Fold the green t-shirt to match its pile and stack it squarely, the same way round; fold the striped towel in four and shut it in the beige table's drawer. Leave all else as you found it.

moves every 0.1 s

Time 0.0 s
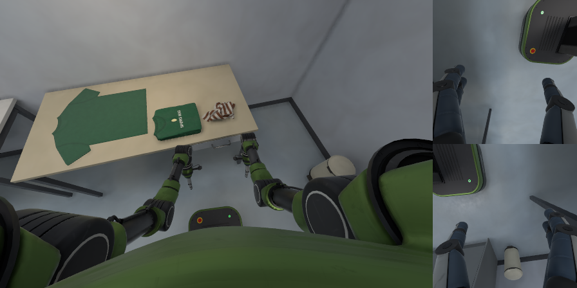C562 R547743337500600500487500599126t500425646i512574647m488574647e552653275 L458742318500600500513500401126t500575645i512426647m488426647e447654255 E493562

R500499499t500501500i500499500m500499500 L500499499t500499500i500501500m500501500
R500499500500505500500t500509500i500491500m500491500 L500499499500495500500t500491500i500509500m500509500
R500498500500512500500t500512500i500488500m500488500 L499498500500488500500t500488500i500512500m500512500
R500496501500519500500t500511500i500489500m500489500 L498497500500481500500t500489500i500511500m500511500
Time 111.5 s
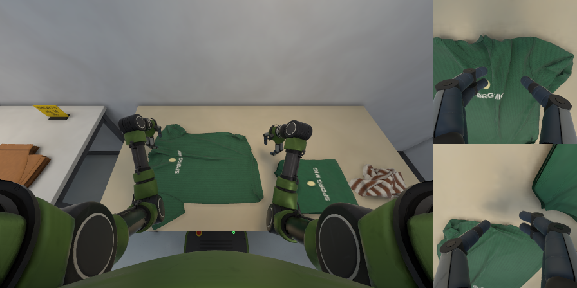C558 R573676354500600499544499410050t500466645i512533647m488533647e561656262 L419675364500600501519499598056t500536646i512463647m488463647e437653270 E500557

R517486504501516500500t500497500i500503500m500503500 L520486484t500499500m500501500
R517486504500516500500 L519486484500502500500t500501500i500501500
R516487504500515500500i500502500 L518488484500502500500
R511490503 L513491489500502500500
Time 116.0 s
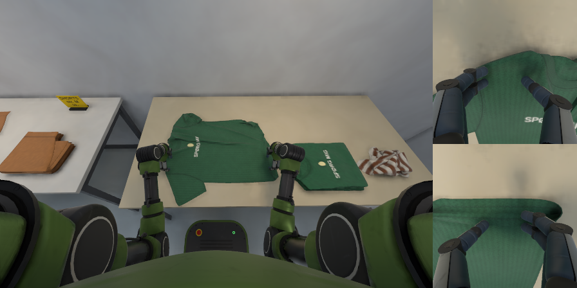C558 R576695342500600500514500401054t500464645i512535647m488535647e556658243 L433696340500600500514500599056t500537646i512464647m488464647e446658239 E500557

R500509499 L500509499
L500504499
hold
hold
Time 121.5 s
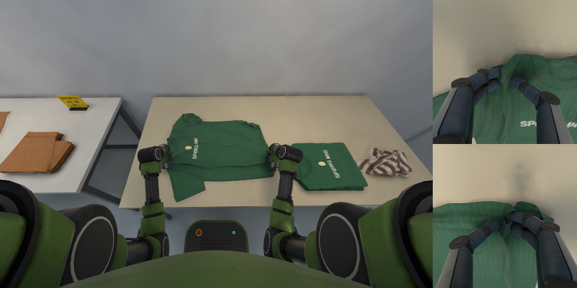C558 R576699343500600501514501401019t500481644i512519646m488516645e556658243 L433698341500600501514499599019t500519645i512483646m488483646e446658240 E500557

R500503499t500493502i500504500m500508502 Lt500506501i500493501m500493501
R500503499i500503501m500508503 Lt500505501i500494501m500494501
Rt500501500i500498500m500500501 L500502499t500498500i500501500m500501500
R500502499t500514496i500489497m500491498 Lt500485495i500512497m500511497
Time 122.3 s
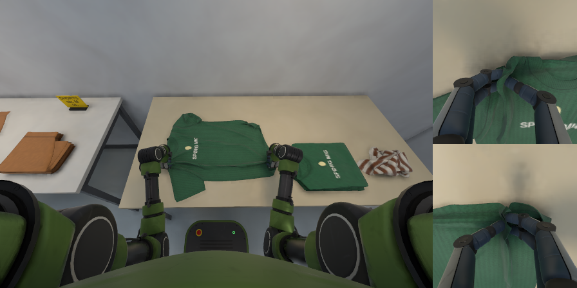C558 R576699343500600500514500401000t500493640i512509643m488510643e556658243 L433699341500600500514500599000t500507640i512490643m488490643e446658239 E500557

Rt500510496i500492497m500490497 L500501499t500489496i500511496m500511497
Rt500508497i500494498m500492498 Lt500490496i500510497m500509497
R500502500t500506499i500495499m500494499 L500502500t500493498i500507498m500507498
Rt500503500i500497500m500496500 Lt500496499i500505499m500504499
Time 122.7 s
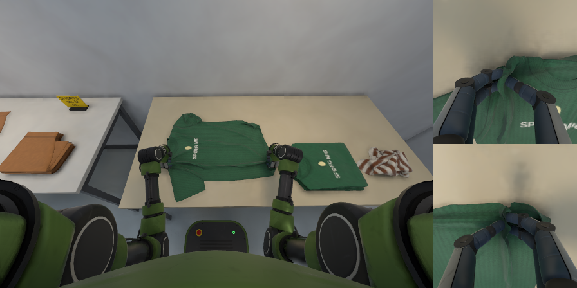C558 R576699343500600500514500401001t500492641i512510644m488510644e556658243 L433699341500600501514499599000t500508641i512490644m488491644e446658240 E500557

Rt500501500i500498500m500497500 Lt500499501i500503500m500502500
Rt500500501i500499500m500498500 Lt500501502i500501501m500500501
Rt500504499i500496499m500495499 Lt500496499i500505499m500504499
Rt500507498i500493498m500493498 Lt500492497i500508497m500507498
Rt500515493i500487495m500487495 Lt500485492i500514494m500513494
Rt500521488i500482491m500481491 L500502500t500482490i500516493m500516493
R500502500t500522487i500481491m500480491 Lt500479488i500519491m500518492
Lt500479487m500519491
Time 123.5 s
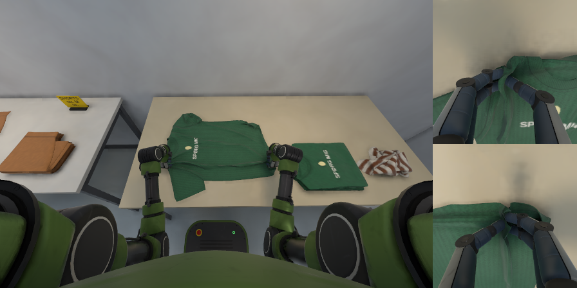C558 R576699343500600500514500401000t500493642i512509644m488510644e556658244 L433699341500600501514499599000t500508642i512491645m488491644e446658240 E500557

Lt500478487
hold
Ri500482491
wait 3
R500497501 L499496501
R501492502501500500500 L498491502501501500500
R501485504503500500500 L497485505502501500500
R501480505504499500500 L496480506503502500500i500519490
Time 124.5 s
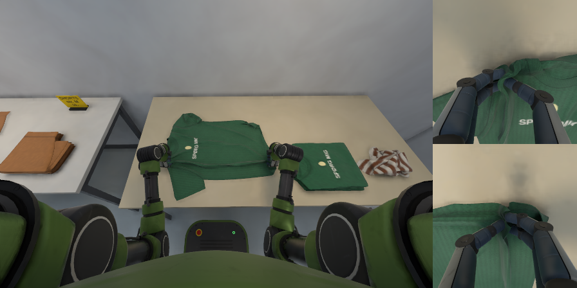C558 R576697343500600501514501401000t500493642i512508644m488509645e556658244 L432697342500600501515499599000t500505641i512492644m488493644e446658240 E500557

R501476506504499500500m500480490 L496476507504502500500
R501474508504499500500 L495474508505502500500
R502472511505499500500 L495472511505501500500
R501470514506498500500 L494470514506502500500
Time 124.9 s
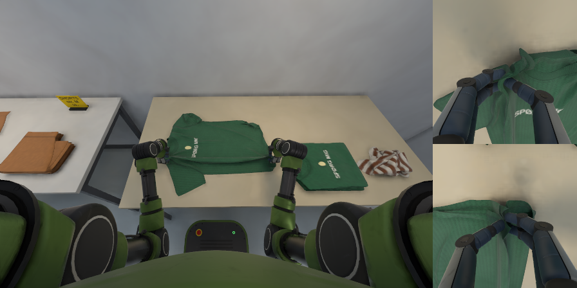C558 R577689346500600506515506401000t500493642i512508644m488509645e557658246 L431689345500600506517494598000t500505641i512492644m488493644e445658243 E500557

R500468517507498500500 L494468518506502500500
R499466520507497500500 L494466522507502500500
R499463524508497500500 L495463527508502500500
R498462528508497499500 L495461531509503500500
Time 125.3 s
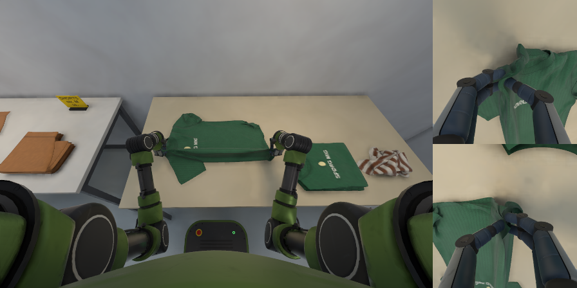C558 R577678353500599514518514403000t500493642i512508644m488509645e558657251 L429678352500599514519486597000t500505641i512492644m488493644e444658249 E500557

R498460532509497499500 L495460534509503500500
R497459533509497499500 L495460535508504501500
R498459534508497499500 L495460536508503501500m500518491
R497459534508497499500 L495460536508503501500
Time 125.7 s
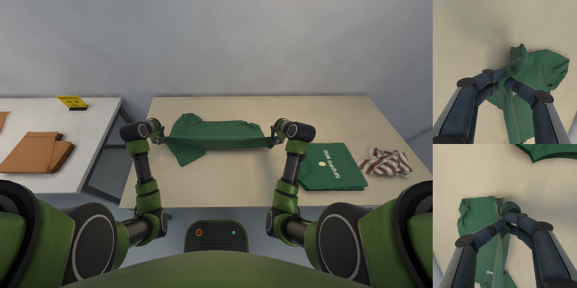C558 R576665364500597523522523405000t500493642i512508644m488509645e561656261 L427665364500597523523478595000t500505641i512492644m488493644e441656261 E500557

R498461534507497499500 L496460535508503501500
R498462532507497499500 L497461533507503501500
R499464530506497499500 L497464531506503501500
R499466528506497499500 L497466529506503501500
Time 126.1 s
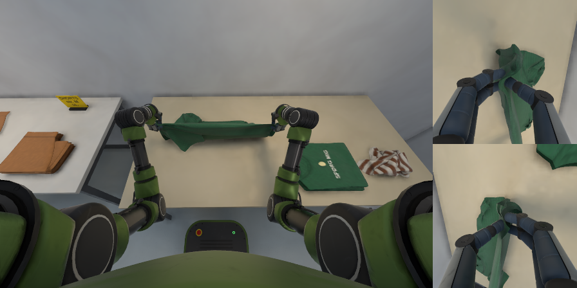C558 R575652375500595531525530408000t500493642i512508644m488509645e563653272 L426652375500595531526471592000t500505641i512492644m488493644e438652272 E500557

R499468525506497500500 L498468526506503500500
R499471522506498500500 L498471523505502500500
R499473519505498500500 L499473520505502500500
R500475517505498499500 L499476518505502501500
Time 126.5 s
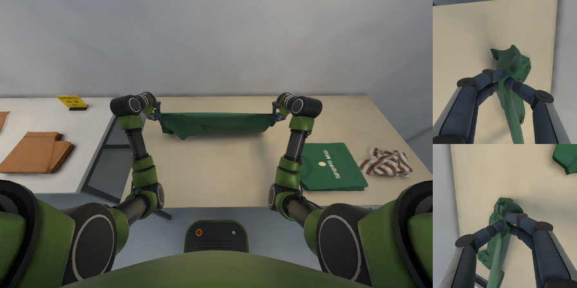C558 R575642384500593536528535411000t500493642i512508644m488509645e565649281 L426642384501593536529466589000t500505641i512492644m488493644e436649281 E500557

R500478515504499499500 L499478516
R500481514504499499500 L499480514504501501500
R500482512 L500482511503501500500
R500485510503499499500 L500485509503501500500
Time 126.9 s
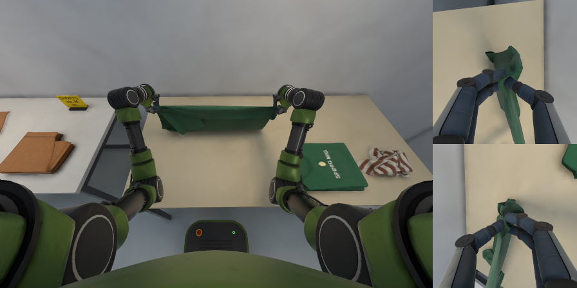C558 R575636389500592540529538412000t500493642i512508644m488509645e566646286 L425636389500592540531462587000t500505641i512492644m488493644e435646286 E500557

R500489506 L500489506
hold
L499497500501500500500
hold
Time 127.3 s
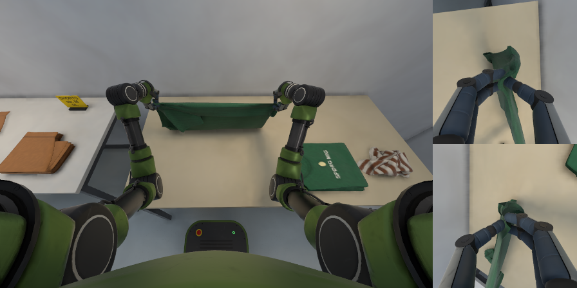C558 R574633391501591542530540413000t500493642i512508644m488509645e566645288 L426633391501591541531461587000t500505641i512492644m488493644e435645288 E500557

hold
hold
L500499499
hold
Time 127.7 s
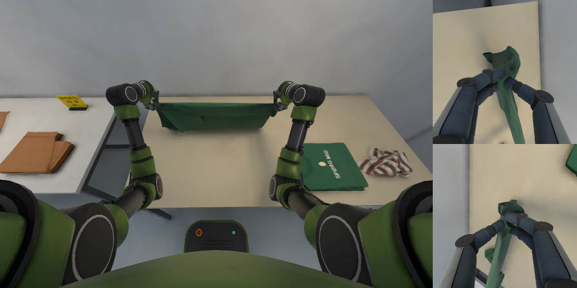C558 R574633391501591542530540413000t500493642i512508644m488509645e566645288 L425633391501591542531460586000t500505641i512492644m488493644e435645288 E500557

hold
hold
hold
Li500519491
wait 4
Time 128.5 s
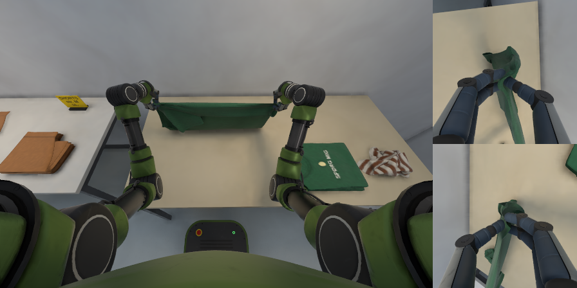C558 R574633391501591542530540413000t500493642i512508644m488509645e566645288 L425633391501591542531460586000t500505641i512493645m488493644e435645288 E500557

R501499500 L500499500i500519490 B499500500
R501499502 L500499502 B497500500
R500498504 L500499504 B495500500
R500498506 L500498506 B493500500
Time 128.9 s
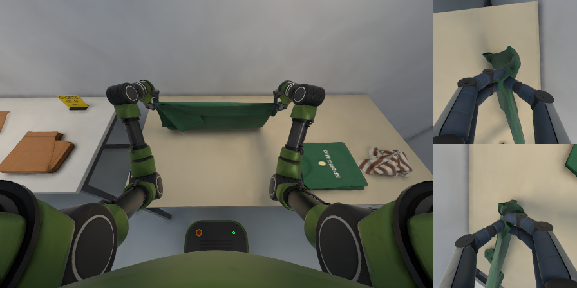C558 R575633392501591542530539413000t500493642i512508644m488509645e566645288 L426633392501591541531460586000t500505641i512493645m488493644e435644289 E500557

R500498508 L500499508 B491500500
R500499510 L500499510 B490500500
R500499512 L500499512 B489500500
R500499514 L499499515 B487500500
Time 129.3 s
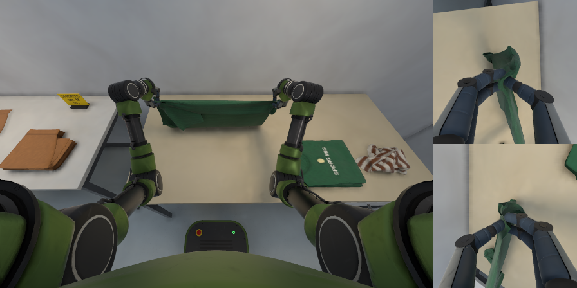C558 R574633396501591542530540413000t500493642i512508644m488509645e566644291 L426633396501591541531460586000t500505641i512493645m488493644e434643292 E500557

R501499516 L499499516 B486500500
R501499517 L499499516 B485500501
R500499518 L500498517 B484500501
R500498519 L500499519 B483500500
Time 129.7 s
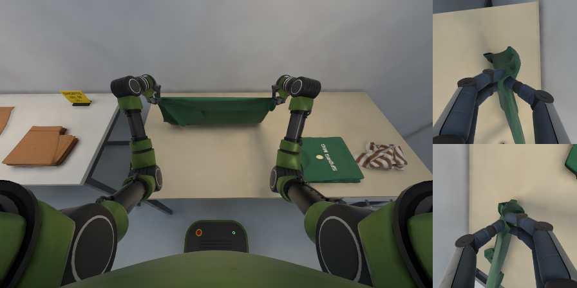C558 R575633402501591541530539413000t500493642i512508644m488509645e566641295 L425633402501591541531461586000t500505641i512493645m488493644e434640295 E500557

R500499519 L500499520 B483500500
R500498520 L500498520 B483500500
R500499520 L500499520 B483500500
R500499520 L500498520 B483500500
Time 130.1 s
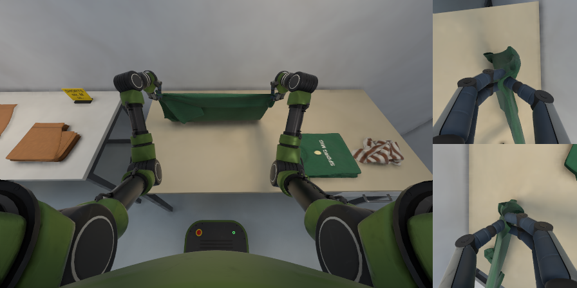C558 R574633409500591541530539413000t500493642i512508644m488509645e567638300 L425633409501591541531461587000t500505641i512493645m488493644e434637300 E500557

R500499519 L500499519 B484500500
R500499519 L500498519 B484500500
R501499518 L500499518 B485500500
R501499517 L500499517 B485500501
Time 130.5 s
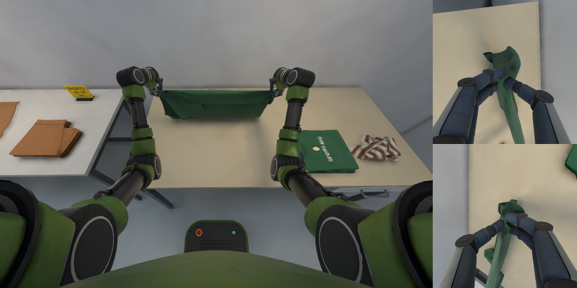C558 R574633416501591541530539413000t500493642i512508644m488509645e567634304 L425633416501591541531461586000t500505641i512493645m488493644e434633304 E500557

R500498515 L500499515 B487500501
R500499514 L499499514 B488500500
R500498512 L499498512 B490500500
R500500510 L500499510 B491500500
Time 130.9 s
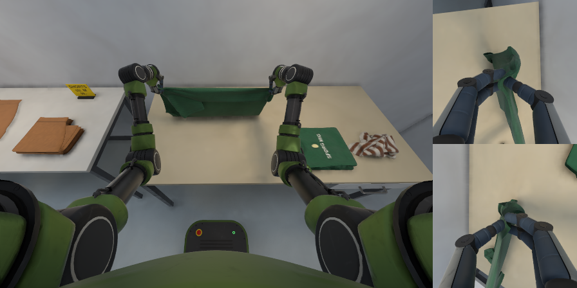C558 R574633421500591541530539413000t500493642i512508644m488509645e567631307 L425633421501591541531461586000t500505641i512493645m488493644e433630307 E500557

R500498508 L500498508 B493500500
R500499506 L500499506 B494500500
R501499504 L500499504
B498500500
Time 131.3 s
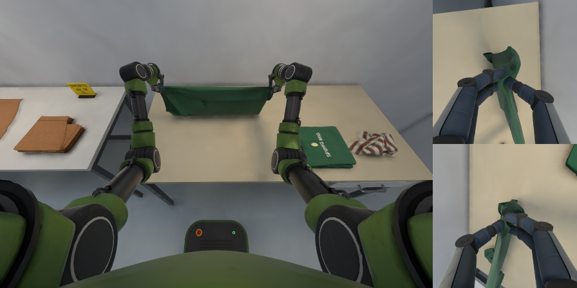C558 R574633423500591542530540413000t500493642i512508644m488509645e567629308 L425633423501591542531460586000t500505641i512493645m488493644e433628309 E500557

hold
hold
hold
hold
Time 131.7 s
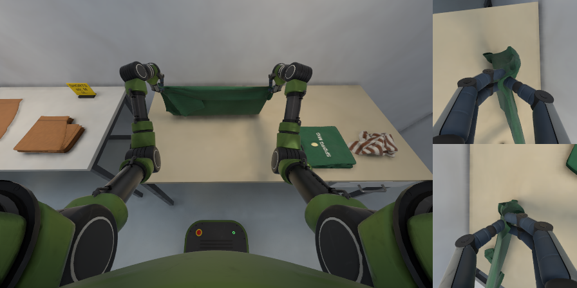C558 R575633423501591542530540413000t500493642i512508644m488509645e567629308 L426633423501591542531460586000t500505641i512493645m488493644e433628309 E500557

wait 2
L500499499
R500500498 L500500498
R500503494 L500503494501500500500
R500507490501500500500 L501506489502500501500
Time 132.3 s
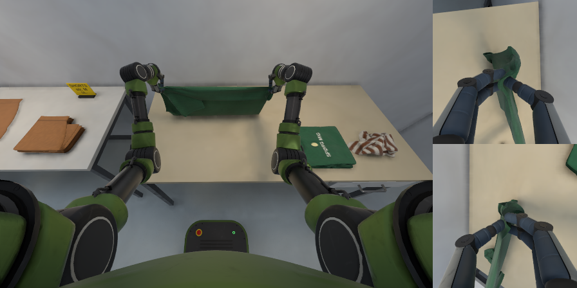C558 R574634422501591542530540413000t500493642i512508644m488509645e567629308 L426634423501591542531460586000t500505641i512493645m488493644e433629308 E500557

R501510485 L501510485
R501512483502500500500 L501512483
R502513482 L501513482502500500500
R502515481502500500500 L501515481
